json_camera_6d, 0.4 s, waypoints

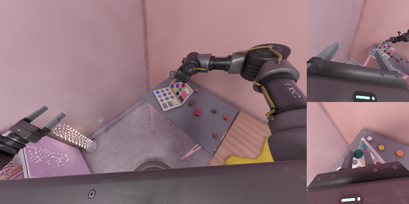R 165 -195 743, 4 -25 97, 100 4 -3, 30. L -454 47 460, 36 -70 62, 93 23 -28, 110. Camera 648, 0 -61 -79
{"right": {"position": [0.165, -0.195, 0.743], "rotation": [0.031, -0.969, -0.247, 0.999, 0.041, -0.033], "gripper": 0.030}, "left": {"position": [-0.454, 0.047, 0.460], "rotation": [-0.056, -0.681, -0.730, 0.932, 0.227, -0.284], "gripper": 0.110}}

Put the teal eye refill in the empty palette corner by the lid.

{"right": {"position": [0.126, -0.147, 0.818], "rotation": [0.182, -0.952, -0.245, 0.956, 0.230, -0.180], "gripper": 0.020}, "left": {"position": [-0.453, 0.047, 0.459], "rotation": [-0.056, -0.681, -0.730, 0.931, 0.228, -0.284], "gripper": 0.110}}
